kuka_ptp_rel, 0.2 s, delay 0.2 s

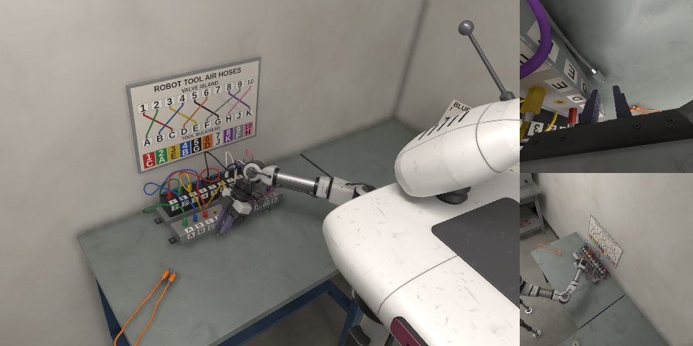R joints 43 79 -90 89 -74 70 123, 786 135 41, -6 54 -84, -99 -12 -1, 24. Torso joints 624. Base. Camera -145 543 1025, 69 -40 -60, -46 -88 6

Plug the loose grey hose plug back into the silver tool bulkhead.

PTP_REL {A1 0.02, A2 -0.07, A3 -0.09, A4 0.07, A5 -0.09, A6 -0.09, A7 0.03}
